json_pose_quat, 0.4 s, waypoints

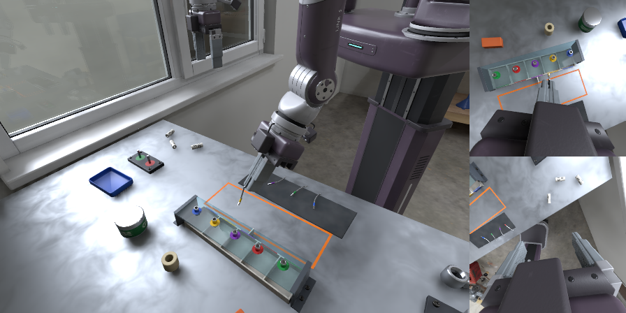R 463 -145 292, 1 0 -100, 29 -96 0, 94. L 449 232 133, 50 6 -86, 17 -99 3, 3. Camera 568 603 484, -18 -79 -58, -97 25 -4
{"right": {"position": [0.463, -0.145, 0.292], "rotation": [0.001, 0.989, 0.147, 0.005], "gripper": 0.094}, "left": {"position": [0.449, 0.232, 0.133], "rotation": [0.009, -0.961, -0.085, -0.263], "gripper": 0.003}}

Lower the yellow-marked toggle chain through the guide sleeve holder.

{"left": {"position": [0.505, 0.230, 0.130], "rotation": [0.012, -0.945, -0.052, -0.322], "gripper": 0.006}}
